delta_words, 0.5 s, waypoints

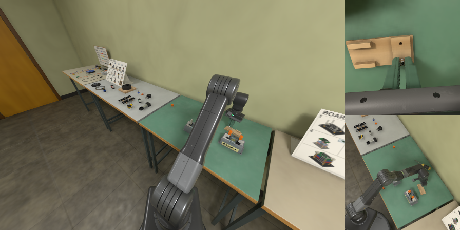R 432 588 635, 0 100 0, -66 0 75, 8. Base. Camera 618, 0 61 79, 100 0 0

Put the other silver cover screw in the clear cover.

R left 40 up 60 near 8 tipaway 2 ccw 30 tipright 2 close 8 B500500500
